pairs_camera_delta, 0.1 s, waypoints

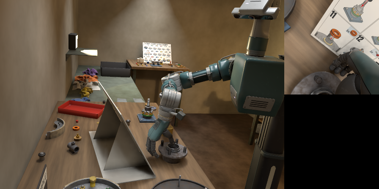R 92 232 992, 34 85 42, -87 44 -20, 62, tips 15 9 125, 21 85 125, 4 85 126, -12 86 122, -26 84 111. Base. Camera 555, 8 -95 -29

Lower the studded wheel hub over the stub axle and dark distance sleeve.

position x=-1 y=+2 z=+0 rotation rx=+0.0 ry=+0.0 rz=+0.1 grip=+1 thumb thumb_x=+0 thumb_y=+0 thumb_z=+0 index index_x=+0 index_y=+0 index_z=+0 middle middle_x=+0 middle_y=+0 middle_z=+0 ring ring_x=+0 ring_y=+0 ring_z=+0 little little_x=-1 little_y=+4 little_z=-2 | base forward=+0 left=+0 turn_left=+0.0
